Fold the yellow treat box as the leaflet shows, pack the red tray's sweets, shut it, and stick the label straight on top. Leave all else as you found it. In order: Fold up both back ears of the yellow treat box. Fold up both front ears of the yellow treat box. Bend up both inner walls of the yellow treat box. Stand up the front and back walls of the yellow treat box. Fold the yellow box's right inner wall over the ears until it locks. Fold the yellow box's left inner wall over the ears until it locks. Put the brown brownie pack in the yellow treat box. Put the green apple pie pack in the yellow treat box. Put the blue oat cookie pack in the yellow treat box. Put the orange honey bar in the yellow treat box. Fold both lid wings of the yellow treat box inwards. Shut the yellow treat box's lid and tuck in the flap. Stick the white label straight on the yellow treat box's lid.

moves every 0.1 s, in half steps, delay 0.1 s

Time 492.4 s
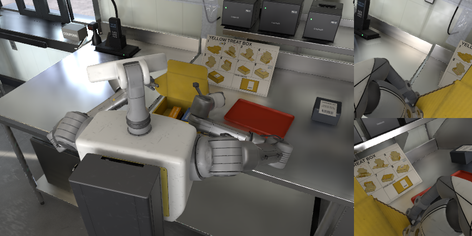C538 R541700544475557578595500530000t517543634i527558636m506556634r489548629e599706461 L477700574579557521526500403000t517456634i527442637m506443635r489452629e381718495

R478498506 L528498483500484500500t501470486
R483498505 L522500485t502470485m500503499
R486498502 Lt502469485m500502499
Ri494477489m499497498 Lt502469485
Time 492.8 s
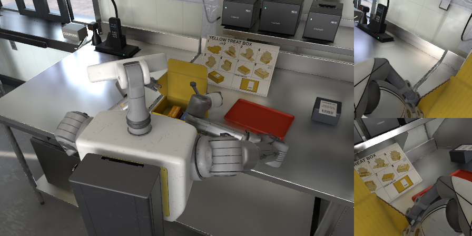C538 R538700545476557578596500529000t517543634i526559637m507556635r489548629e596707463 L480700572576557532539500408000t517457635i526441637m506444634r489452629e390723495

Lt502469485
Rt506529487i495480491 L512500495t502470486i494522491
R492500500500496500500t503514495i498489496m500498499 L510500496t500485495i497511496m500501500
R493498495500498500500t500499500i501500500m501500500 L507498499499510501500t500501500i499500500m500499500
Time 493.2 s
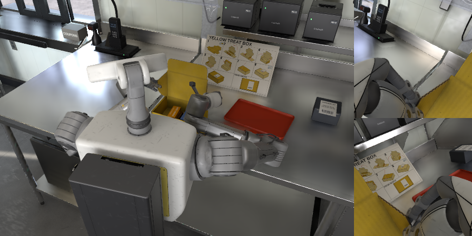C538 R538700545476557578596500529000t517543634i524560636m506557634r489548629e596707464 L480700572576557533540500408000t517457635i527441637m506444634r489452629e390723495

R490498495500496500500i501500500r500501500 L509498498501512501500i499499500r500499500
R483498496500490500500t500499500i501500500m500501500 L512498489501514501500m500499500
R477500499499488499500i501500499m500501500r500502500 L516500482500514500500t500500499i500499500m500499500r500498500
R475500499499486499500t500500499i501500499m500502500r500503500e504492504 L519498480499514501500t500500499m500498500r500498500
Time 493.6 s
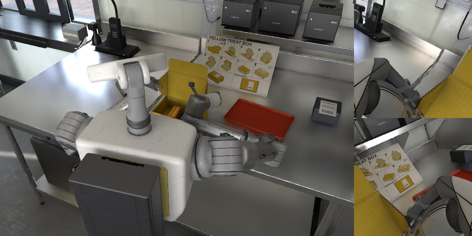C538 R536700544475557578595500530004t517540635i525562637m507557635r489549629e595708464 L481700572577557529535500406003t517460635i526438638m506443635r489451629e389722495

R473500503500486500500t500497499i500503499m500506500r500507501e504490504 L521498481499514501500t500503499i500494500m500494500r500493500
R474500504500486500500t499494499i499505499m500509501r500515502 L524500481501514501500t499506499i499495497m500491501r500485502
R474500507500486500500t499490499i499507498m500511501r500518502 L522500483501514501500t499509499i499491497m500488501r500482502
R477500507500486500500t498489500i499508497m500512501r500512501 L521500484500514500500t498510499i499491495m500488500r500488501
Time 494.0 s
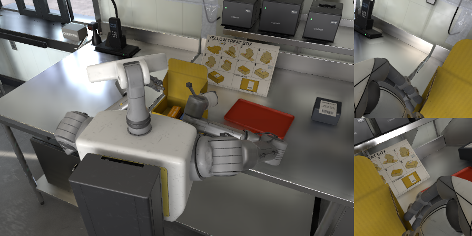C538 R532700545470557576593500537015t516536634i526570637m506563635r489556630e595706465 L484700568579557523528500404014t516464634i526430638m506437635r489444630e388722496

R496498498500488500500t498489500i499510496m500512500r500511500 L502500496500512500500t498510500i499490496m500488500r500488500e480484505
R525498483500488500500t498490500i498510497m500512500r500511500 L474500510500512500500t498509500i499490496m500489500r500486500
R551496476496482498500t498490500i499512498m500511500r500511500e572474443 L455496525500518506500t498510500i499488498m500489500r500485500
R565492482490472495500i499510500m500508500r500512500e588450433 L452490536498528513500t499508500i499489499m500491500r500488500
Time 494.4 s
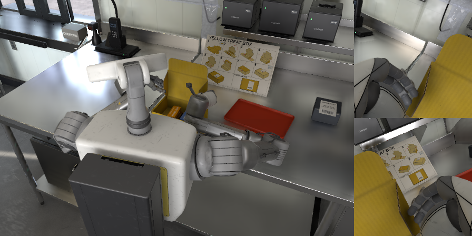C538 R531700545463557573589500545041t514523634i524582633m506578635r489573631e598706462 L484700567580557516519500402040t514476634i524418632m507422635r489426631e384719496

R567488490486466491500i500504502r500509500e594432431 L454486545499532517500i500497502m500495500
R564490493486464488500i501497503e584426432 L457488545499534517500i501503503
R558492496486466488500i501495502e572424437 L461490543499534517500i501506503
R552494498488466490500 L466492539502536517500
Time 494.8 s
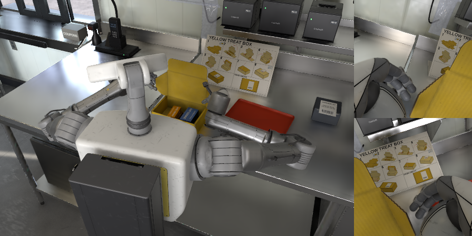C538 R543699542453565559578500563056t513516634i524590634m506586635r489586631e616694449 L475699575576565499498500400055t513484634i524410633m507414635r489414631e371703500

R541494509488464490500 L483494537502536517500i500502501
R526496522488464490500 L504496534502534517500
R517498536488464490500 L521498532502534517500
R511500542488464490500 L531500531501536516500
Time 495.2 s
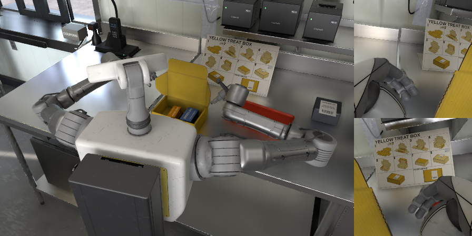C538 R550699543445574540560501580054t513516634i525586635m506586635r489586631e625680441 L471699582565573481473499404054t513484634i525414635m507414635r489414631e369688508

R506498533493472493500 L524498521502528511500
L512496508
R500498500
hold
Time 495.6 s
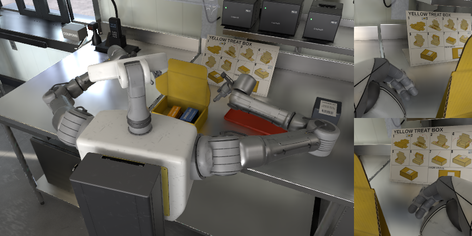C538 R552700549443578525544503590054t513516634i525586635m506586635r489586631e626672444 L476699587555578470456497410054t513484634i525414635m507414635r489414631e377682515

hold
R494500503497500500500 L504500496499500501500
R486498505496500501500 L512500492497500503500
R480496508 L516498488497500503500
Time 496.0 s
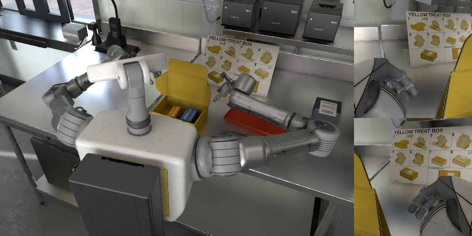C538 R552699549443578525544503590054t513516634i525586635m506586635r489586631e625672444 L476699586555578471456497410054t513484634i525414635m507414635r489414631e377682515

R480496505499500501500 L518498487
R477498502e491502519 L516498482499500499500
R473498497500500503500e491506517 L518498475497500497500
R464498503503500506500e486516521 L525498471496500496500
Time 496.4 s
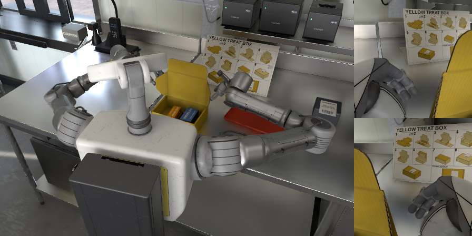C538 R548699551442578523544505590054t513515634i525586635m506586635r489586631e624673448 L479699584554578469456495410054t513485634i525414635m507414635r489414631e379682516

R457500512502500509500e479522530 L535498473495500494500
R467502514t500501500 L532500482
R483500508 L517500492497498497500t500499500
Lt500498500
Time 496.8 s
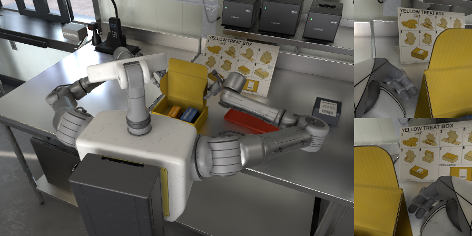C538 R540699553439575524543506590055t513515634i525586635m506586635r489586631e621675453 L485699579556576467456494410055t513485634i525414635m507414635r489414631e380685516

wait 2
L500498497
Rt500502500
R501500499
Lt500498500
hold
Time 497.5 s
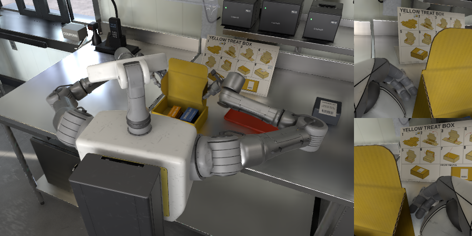C538 R540699553439575524543506590054t513515634i525586635m506586635r489586631e620676453 L485699579557575467456494410054t513484634i525414635m507414635r489414631e380685516

R500500500
hold
R499500501t500501500i500498500m500498500r500498500 L504498499t500497500i500502500m500502500r500502500
R491498511498502504500i500495500m500494500r500495500 L518498499497500500500t501495500i500506500m500505500r500505500
R485500522497502508500i500492500m500491500r500491500 L531498501493502498500t501491500i501500500m500509500r500509500
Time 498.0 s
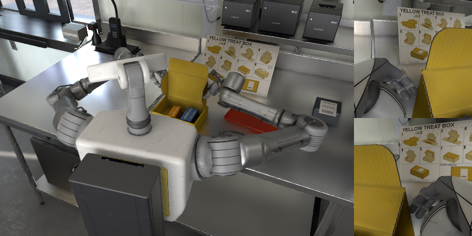C538 R540699553439575524543506590054t513515634i525586635m506586635r489586631e620676453 L486699579557575467457494410053t513484634i525414635m507414635r489414631e381685516

R480500523t500501500i500501500m500489500r500490500 L536500497492502497500t500499500m500510500r500510500
R481500517500500506500t501509499i500499500m500499499r500496500 L530500494494500497500t500499500m500511500r500511500
R480498513503500506500t502521497i500493499m500498498 L526500490496498496500t500501500m500511500r500511500
R484498512503502506500t503532493i499485497m500497497r500499500 L523498493t501493499i499503500m500499500r500498500
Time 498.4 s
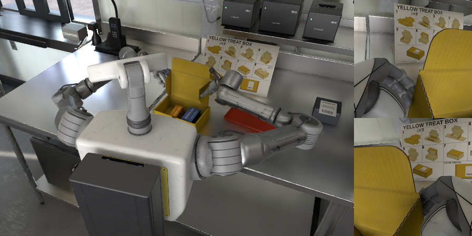C538 R536700558436573523544510589050t513514634i525583635m506577636r489576631e617677457 L491699580558573463456490411047t513483634i526413635m506425635r489426631e385685519

R488498511503502506500t502525494r500497500 L520500495499500496500t502480497i499510499m500499499
R492498510t501521494i499485496m500489498r500496499 L517500498499500496500t503469493i498516498m500501498
R494500508501500504500t499513497i499485497m500491500r500496499 L513502499496500496500t503468492i499519497m500505498
R494498508t498510498i500487498m500492500r500497499 L510500499t503466490i498521496m500507498
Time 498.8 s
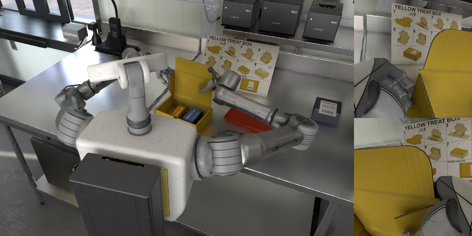C538 R534700560433570525544511589014t517541629i524570633m506573633r489574631e615680459 L495699579560570462456490411043t513480634i525413635m506428634r489424631e388687519

R495498507t498510497i500489498m500494500 L508500500t503468491i499523496r500503500
R494498505t498513495i500489497m500494499r500498500 L510500499t503468491i499525496m500503500r500504500
R494498505t498515494i499489496m500494499 L510500496t503469491
Rt498517494i499489497 L510502496t503468490m500502500r500502500
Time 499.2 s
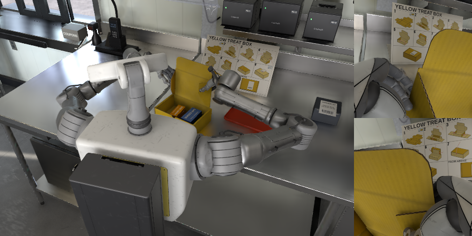C538 R534700562433570525544511589006t517542630i524563633m506564633r489571630e615680460 L496699580561569462457489410038t514478634i524412635m506435632r489426631e389687520

R494500503t498517494i499489497m500495499r500498500 Lt503468491i499526496
R494500503t498518493i499488496 L509502495t503468491
Rt498519493i499488496m500494498 Lt503467490i499525496
Rt497518493r500499500 Lt503467490
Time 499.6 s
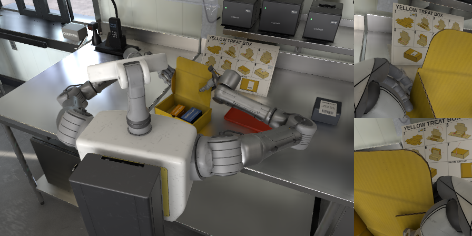C538 R534700563433569525544511589005t517541631i524562633m507562633r489569630e614680460 L497699581561569462457489410037t514477634i524412635m506437632r489428631e390687520

Rt497517494i499490497m499495498 Lt503467490
Rt496515495i500491497m499496499 Lt503468490
Rt496517494i499490497m500495498r500499500 L506502492t502477494i500518498
R496500498501500501500t496520492i499489496 L502500493501504501500t500493499i500505500
R500500494t497522491i499488495m500493497r500499500 L496500493503506503500t500501500i500499500
R505502493500502500500t496522491i499487495r500499500 L492498491504506504500m500499500r500499500
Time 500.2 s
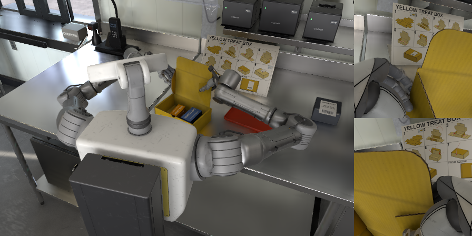C538 R534700563432569525544511589005t517540632i524562634m507561634r489568630e614680460 L497699581561570462457489410037t514477634i524411635m506437632r489428631e390687520

R509502492t496521492m499492497r500499500 L489496494505506506500t500501500m500498500r500498500
R512500489500502500500t496521491r500499500 L487496495505506506500t500502500i499500500
R515502489500502500500t495521491m499491496r500499500 L487496498507504505500t499504499i500497500m500496500r500496500
R515502489501504499500t495521491m499490495r500499500 L487496498506504503500t499508499i500493500m500489501r500491500
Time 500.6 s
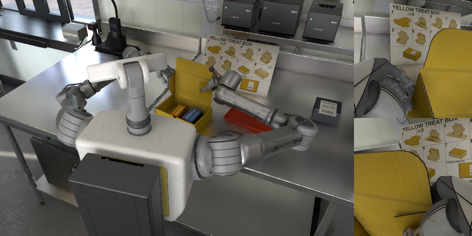C538 R535700562433569526546511588005t517541632i525562634m506562634r489567630e615681459 L495699580557573462454491412041t514479634i524409635m506436632r489426631e389685520

R513502491t495521491r500499500 L489496497504502504500t498510499i501491500m500484502r500488500
R507502493500502500500t495521491r500499500 L493496495503502503500t499509500i501495501m500483503r500489500
Rt494521491i498487495r500499500 Lt500503500i500499500m500488502r500494500
Rt494521491m500489495r500499500 Lt500498500i500502500m500493501
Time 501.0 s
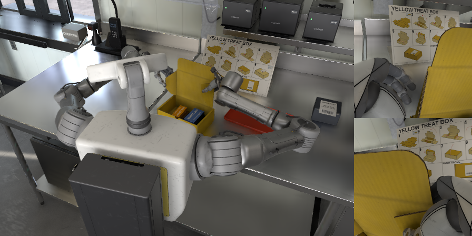C538 R537700561433569528547510588005t517541632i525562634m506562634r489565630e616681457 L492699580555575464453492412062t512489633i525401635m506420634r489415631e387684520

Rt494521491r500499500 Lt501496500i500503499
Rt493521491r500499500 Li500503500
Rt493521491r500499500 Li500503500
Rt493521491r500499500 Li500503500
Rt492521491r500499500 Li500503500
